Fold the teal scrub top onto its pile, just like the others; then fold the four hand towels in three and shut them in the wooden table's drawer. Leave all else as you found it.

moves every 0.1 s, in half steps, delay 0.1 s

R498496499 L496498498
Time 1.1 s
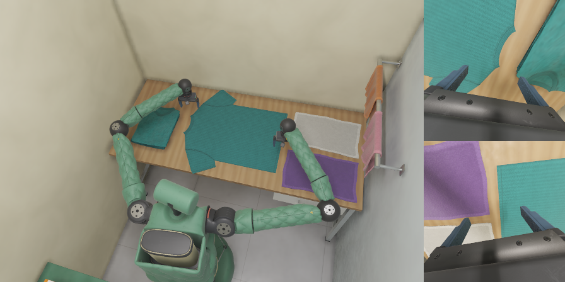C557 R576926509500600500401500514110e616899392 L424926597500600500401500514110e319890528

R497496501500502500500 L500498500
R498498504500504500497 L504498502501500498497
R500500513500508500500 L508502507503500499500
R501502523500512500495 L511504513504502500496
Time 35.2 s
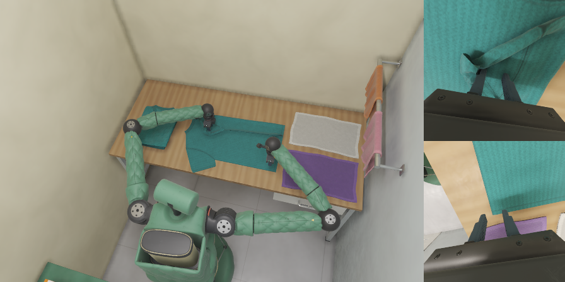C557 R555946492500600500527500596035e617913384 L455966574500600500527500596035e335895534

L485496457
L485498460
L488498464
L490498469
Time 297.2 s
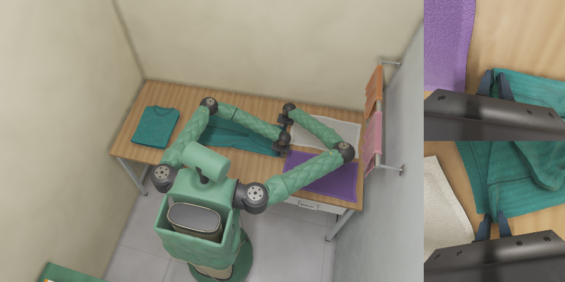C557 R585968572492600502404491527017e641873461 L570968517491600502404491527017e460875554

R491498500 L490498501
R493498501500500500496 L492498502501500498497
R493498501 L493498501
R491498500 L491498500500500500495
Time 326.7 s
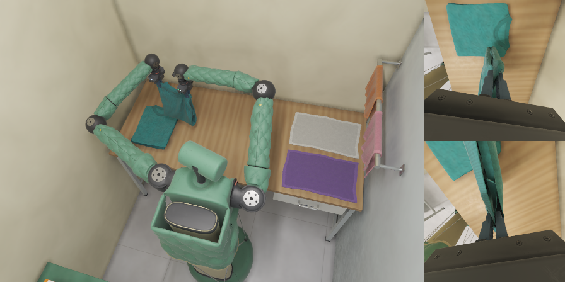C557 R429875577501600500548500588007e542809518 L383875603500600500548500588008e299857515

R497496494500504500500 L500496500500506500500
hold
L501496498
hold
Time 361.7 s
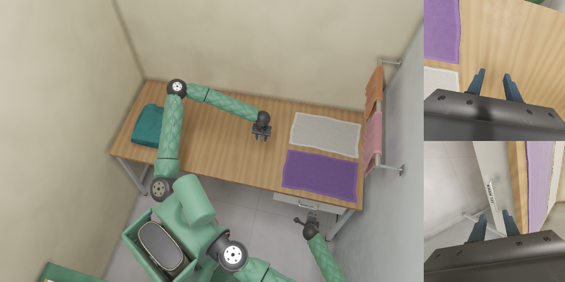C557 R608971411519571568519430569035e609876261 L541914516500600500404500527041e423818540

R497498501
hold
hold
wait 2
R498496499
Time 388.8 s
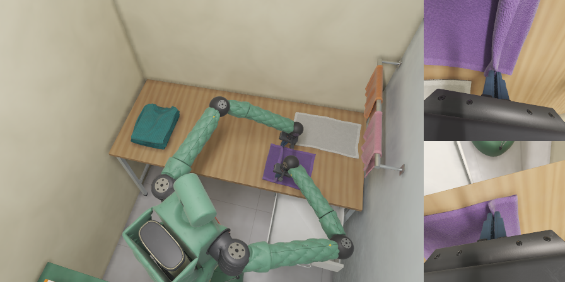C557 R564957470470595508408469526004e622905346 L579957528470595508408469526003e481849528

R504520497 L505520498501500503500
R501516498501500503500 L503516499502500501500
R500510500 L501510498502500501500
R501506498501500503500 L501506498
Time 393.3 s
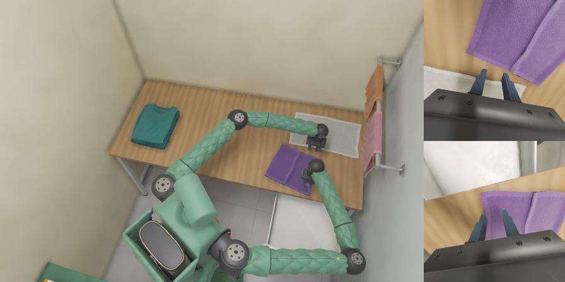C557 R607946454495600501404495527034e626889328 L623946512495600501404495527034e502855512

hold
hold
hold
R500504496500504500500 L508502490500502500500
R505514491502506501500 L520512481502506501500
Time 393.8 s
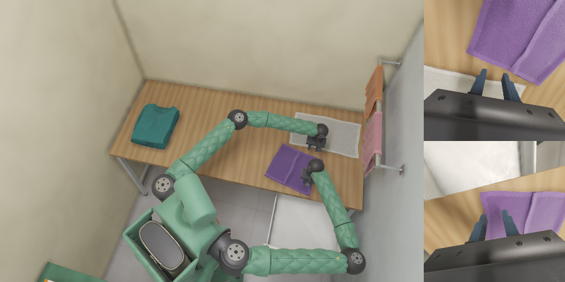C557 R607947455495600501404495527034e626889328 L623946512495600501404495527034e503855511

R511526483501510503500 L537526466501510503500
R513534480501514503500 L548534458501514503500e574564419
R512536482501516503500 L546538457502516501500
R510536482501518503500 L538534464502518501500
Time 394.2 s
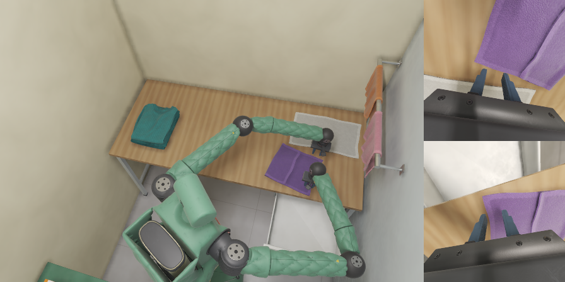C557 R610954451493600503407493537034e626892323 L634954504493600502407493537034e514863500

R504534489502518501500 L525534475502518501500
R500532496502514501500e497514501 L513532484502514501500
R498530499500508500500 L503530495502508501500
R497526501 L498528499
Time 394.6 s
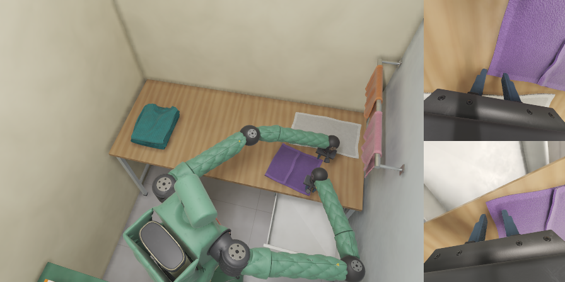C557 R611962449492600504411491546034e625895321 L638961500492600504411491546034e519871492

R497526501 L497524501
R498522499 L496522498
R498516499 L495516497
R498508499 L496508500
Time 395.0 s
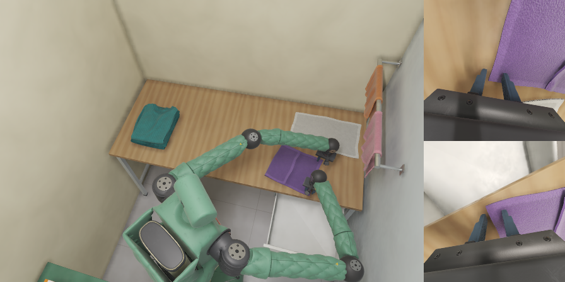C557 R611967449493600504412492546034e625897321 L639967500492600504412491546034e520875491

hold
hold
R497500501
hold
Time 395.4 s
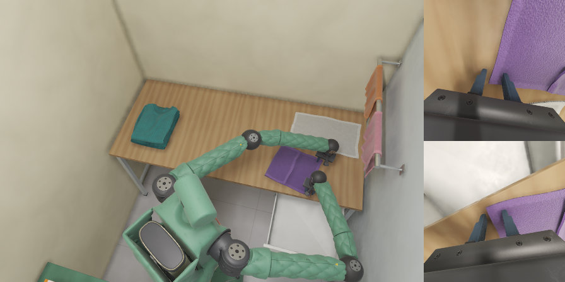C557 R612968449493600504412492546034e625897321 L638968500492600504412491546034e520875491

R497500501500500500496 L496498500500500500496
R495500502 L493498501
R492500502500500500491 L492498502500500500491
L492498502
R492500502500500500494 L492498502498500499494
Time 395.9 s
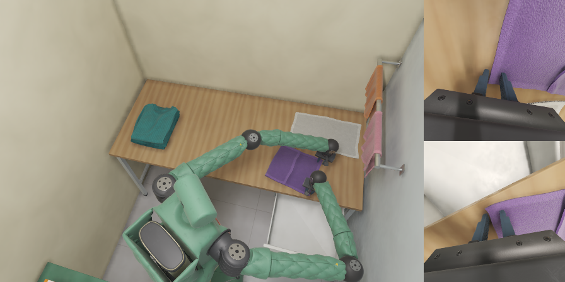C557 R611968449492600504412491546025e625897322 L638968500492600504412491546025e520875491

R492500502 L490498501
R492500502500500500495 L490500501501500498495
R492500502 L492500502
R492500502500500500495 L492500502500500500495
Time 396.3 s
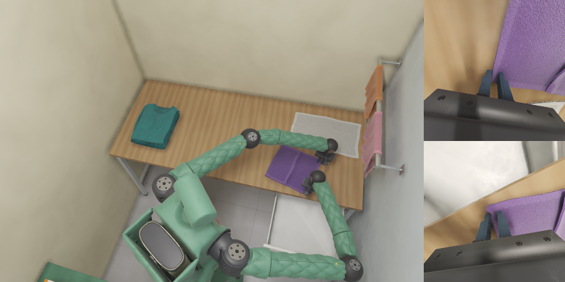C557 R610968450492600504412491546014e625897322 L637968501492600504412491546014e519875493

R492500502 L492500502e517520473
R494502503500500500497 L492500502500500500497
R492502502 L491500504
L491502504
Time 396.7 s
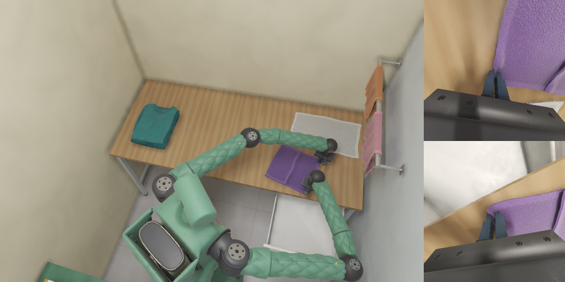C557 R609968450492600504412491546007e625898323 L636968501492600504412491546004e518873493

R492504502 L491502504
R492504502 L491502504
hold
hold
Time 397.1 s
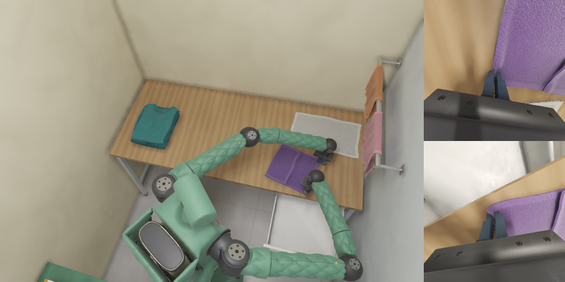C557 R608968451492600504412491546007e625898323 L635968501492600504412491546004e518873494

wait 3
R496500500 L495498502
R494494499 L492492502
R493484501498500499500 L492482502
R492472502 L492470502499500497500
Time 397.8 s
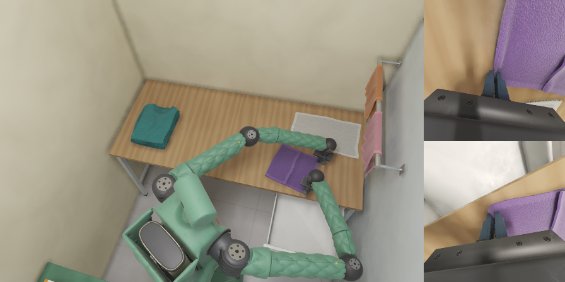C557 R608966451492600504412492546004e625897324 L635966502492600504412491546004e517872496

R489462503499500497500 L489458503
R486452504499500497495 L485452507499500497500
R482446508499500497500 L482448508497500496500
R477448513497500496500 L478448511497502496500e489486512
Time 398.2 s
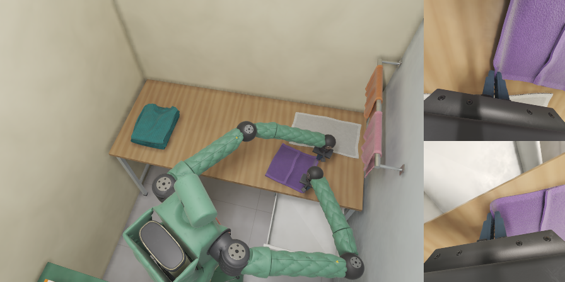C557 R605956452494600503412494547003e625894325 L632956503495600503412494546004e512865501

R469450519497500494500 L471446516497502494500e483478523
R462450523495500493500 L464450519495500493500e471482532
R457456524495502493500 L458456523495500493500e466486536
R454456525496502491500 L456458526495502493500
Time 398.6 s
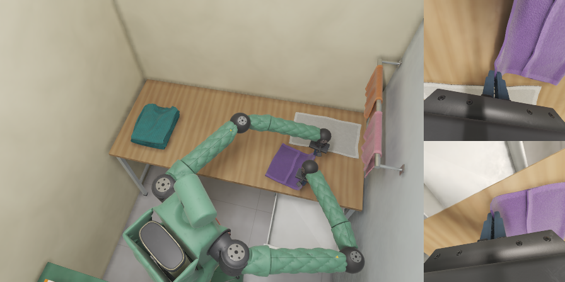C557 R597947457500600500412500547003e626890333 L625946508500600500412500547004e503856511

R449466527494502490500 L452464526495502493500
R448468528494502490500 L449468527494500490500
R446474532494502490500 L448474528494500490500e449500543
R443482533494502490500 L444482531494502490500e447502542
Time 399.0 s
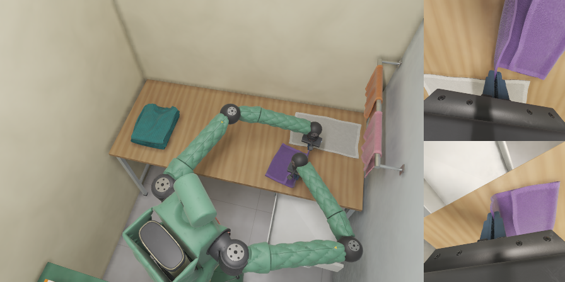C557 R588941463506600497413507548003e626887345 L615941513507600497412507548004e489850523

R443492533494502490500 L445492529494502490500e448512540
R442496532494500490500 L444496531492502489500e446518541
R442500532492500489500 L445500529492502489500e448520537
R444500531492502489500 L447500530494502490500
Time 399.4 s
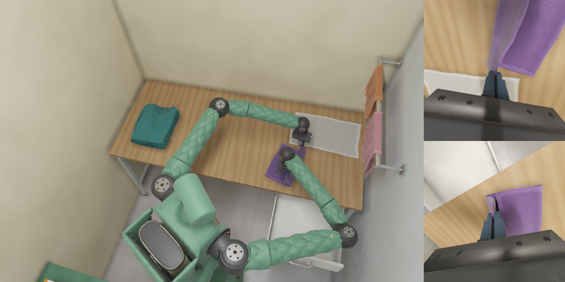C557 R575941469514599492414516548003e623886361 L604941519514599492414517549004e473849533

R445506529494502490500 L447504530494502490500
R444514531494502490500e481482576 L445512529493500492500
R449520531496502491500e479470575 L450520525493500492500
R453526527496502491500e476490569 L455528523495502493500
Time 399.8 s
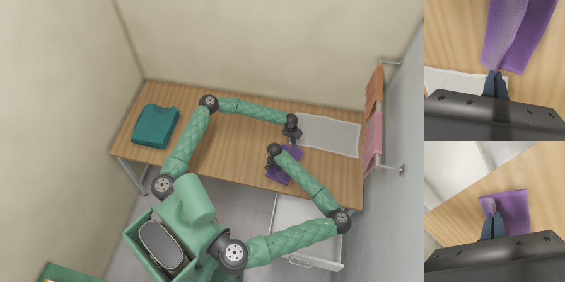C557 R563945477522597487416525549003e619882376 L591945526522597487416526548003e459853540

R462536520495500493500e477510558 L463536518495502493500
R470542513497500494500e481522542 L473542512497500494500
R479544509e483530532 L481544510497500496500
R487542507499500497500e485530524 L485542506499502497500
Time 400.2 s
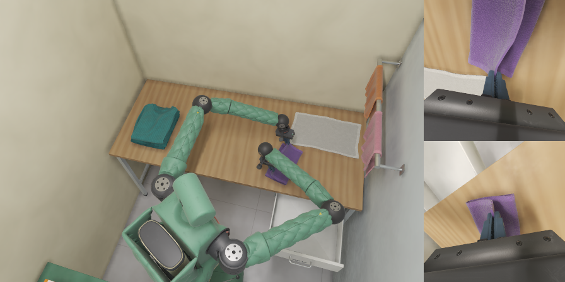C557 R557953480525596485418529549003e615885385 L586953529525595485418530548003e452859544

R490542501499500497500 L489540503
R493534501499500497500 L494532499499500497500
R496522500 L496522498
R498512499 L498512499
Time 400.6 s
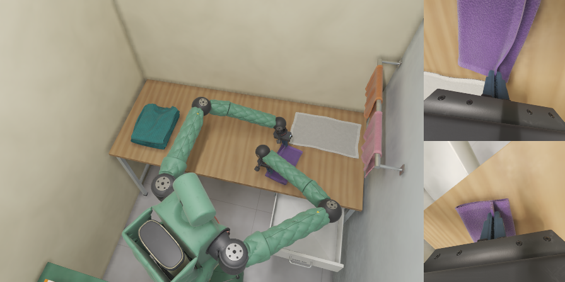C557 R555961481527595484418531548003e613889388 L584961530527595484418531548003e450864544

L500504496
hold
hold
hold
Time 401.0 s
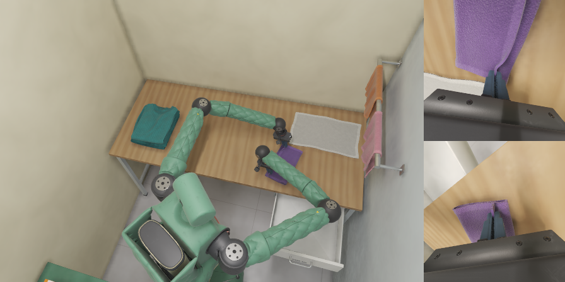C557 R555962481527595484418531548003e613889388 L584962530527595484418531548003e450864544

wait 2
R503498495 L502496496
hold
R503496495 L502496496
hold
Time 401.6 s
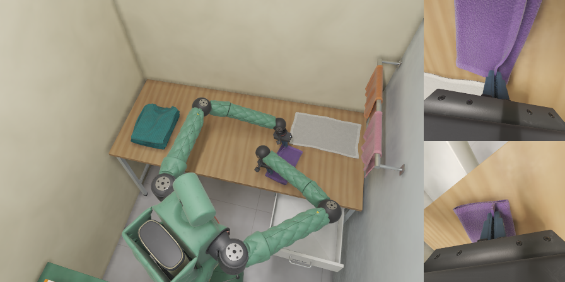C557 R556962481527595484418531548003e613889387 L585962530527595484418531548003e451864544

hold
R498498499
R498500499 L496498498
R496500500 L496500500
R495500502 L495500502
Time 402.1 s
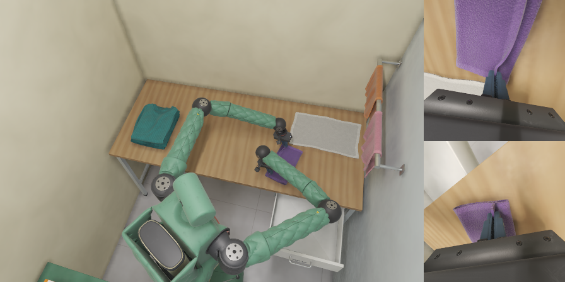C557 R556962481527595484418531548003e613889388 L585962530527595484418531548003e450864544

R492502502 L493500501
R492502502500500500510 L490502501502500501506
R489502503502500501507 L489500503503500504500e512506495
R489500503504500505518 L491498504503500504517e517500493
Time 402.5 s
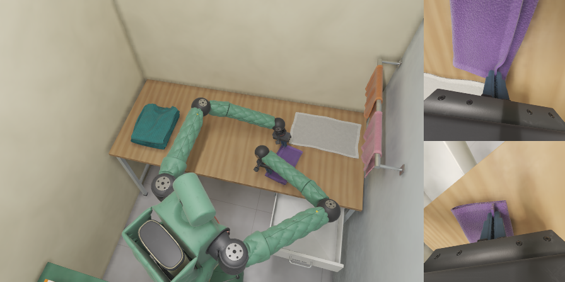C557 R554963482526595485418530549010e612890389 L583963531526595485418530549009e450864545

R489498503505500507500 L492498502503500506500e520504493
R491496504505500507514 L489496503507500508503
R485498507505500507500 L483496507506500510500
R479498509504500509500 L481496510504500509500
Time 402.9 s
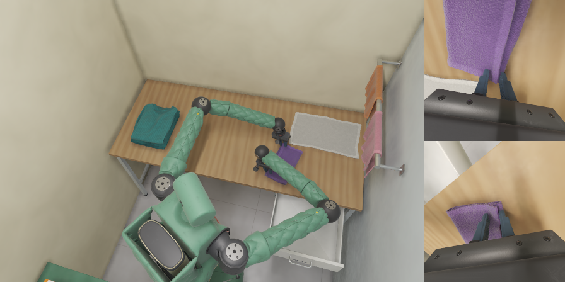C557 R552963483521597487417525549024e612892388 L581963532521597488417525550023e451861544

R478494511506500510500 L478496511505500507500
R481492510507500508507 L480492507507500508507
R485478506505500507500 L485480506507500508500
R490464501503500506505 L492466502505500507504
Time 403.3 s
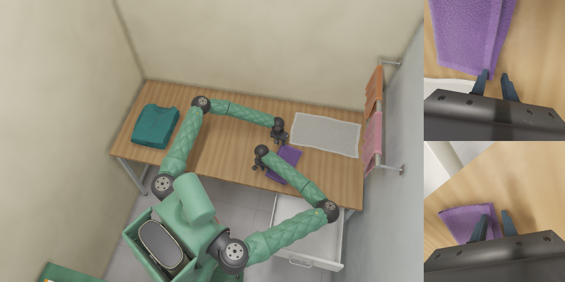C557 R547962486515598491415518550031e612893388 L576962535515598491415517550030e450858544

R496456500503500506500 L495452502503500506500e518482492
R497454501503500506503 L497446501503498506500
R503458506 L500446509503496504500
R511466513502500501504 L502450522503492504500
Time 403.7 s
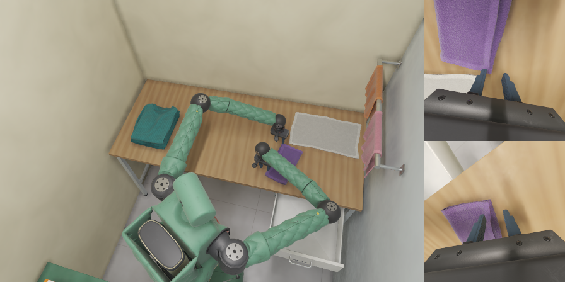C557 R546953487511599493415512550039e613890388 L575953536511599494414512550034e450852543

R519472520 L506450540503490504500
R527476526500500500503 L509448550502492501500e520494493
R533480532 L509452558502492501500e520498493
R535484535 L512452561502492501500e525502491
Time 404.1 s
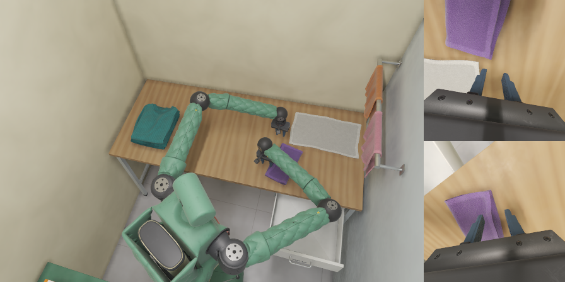C557 R552948493510599493414512550046e612887389 L577941548509599496411510544034e450848543

R533488532 L512458557502494501500
R527492526 L509466546502496501500
R518494517 L506478531502496501500
R513496509501500498503 L503484520
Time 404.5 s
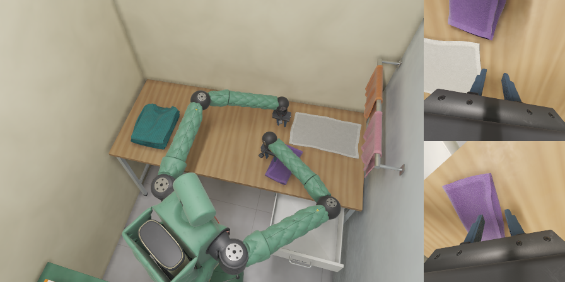C557 R558946500510599493414512550046e611885392 L579935558509600497409509540034e452847542

L501490507
hold
hold
hold
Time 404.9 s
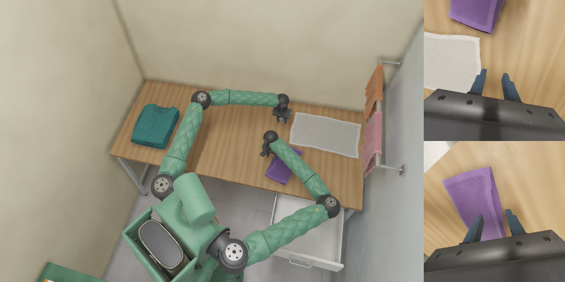C557 R559946500511599494415513550049e611885392 L579934560509600497409509540034e452846542

hold
hold
R504502502
R509510509500500500503
R514522517
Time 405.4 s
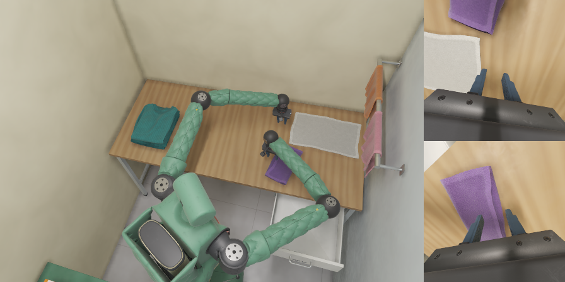C557 R560948502511599493415513550049e611886392 L579934560509600497409509540034e452846542

R520530522500500500504
R520532522
R517532519
R512532511
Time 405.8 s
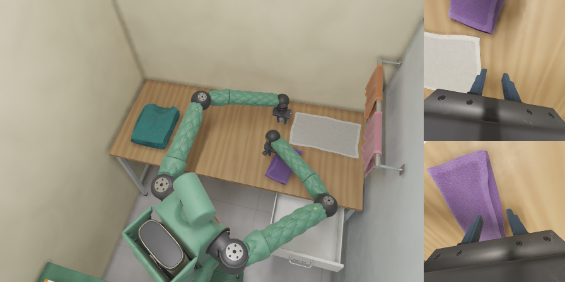C557 R564955507511599493415513550053e609889395 L579934560509600497409509540034e452846542

R507532504
R506532501
R504530497
R502528496
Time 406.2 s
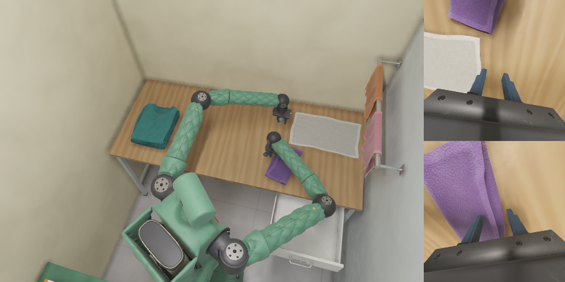C557 R565963508511599493415513550053e608893395 L579934560509600497409509540034e452846542

R502526496
R500518496
R500510496
hold
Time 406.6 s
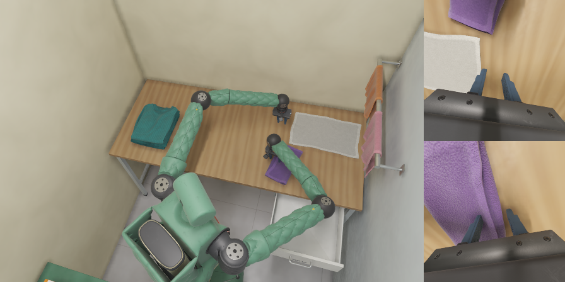C557 R565967507511599493415513550052e608895395 L579934560509600497409509540034e452846542

hold
R503502495502500501495
R504502493502500501488
R506500494
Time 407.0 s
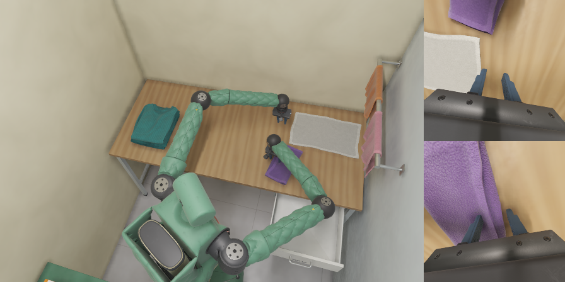C557 R566967507511599494415513550041e608895394 L579934560509600497409509540034e452846542

R506500494499500502490
R506502494
R504502493500500500495
R506502494
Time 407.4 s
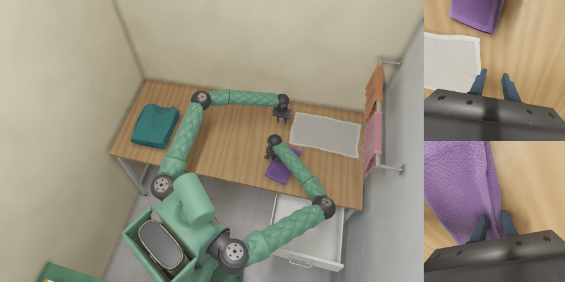C557 R567967507511599493414513550026e609894394 L579934560509600497409509540034e452847542

R506502494502502501493
R507502492
R507504492499500502493
R507502492
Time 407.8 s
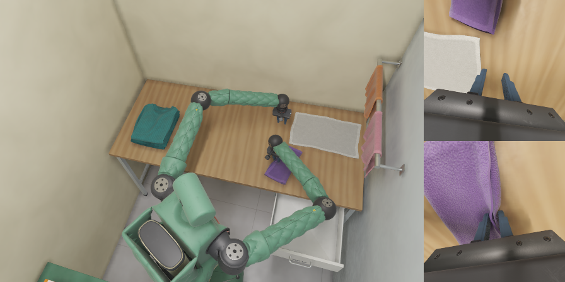C557 R568967506511599493415513551014e609894393 L579934560509600497409509540034e452847542

R504504493502500501493
R506504494
R506504494500500500495
R507504492500500500495
